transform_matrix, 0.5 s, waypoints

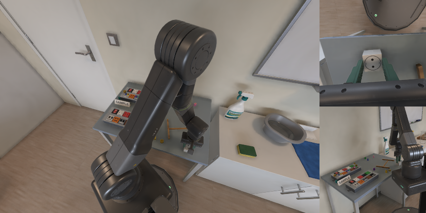R -35 -366 44, 0 0 -100, 86 52 0, 41. Base. Head -43 50. Camera -115 -55 737, 47 -44 -76, -69 -73 0
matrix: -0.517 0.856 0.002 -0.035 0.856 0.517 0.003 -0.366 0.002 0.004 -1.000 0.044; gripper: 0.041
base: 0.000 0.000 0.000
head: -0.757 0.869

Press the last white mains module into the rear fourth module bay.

matrix: -0.680 0.733 0.002 0.006 0.733 0.680 0.004 -0.355 0.002 0.005 -1.000 0.088; gripper: 0.030
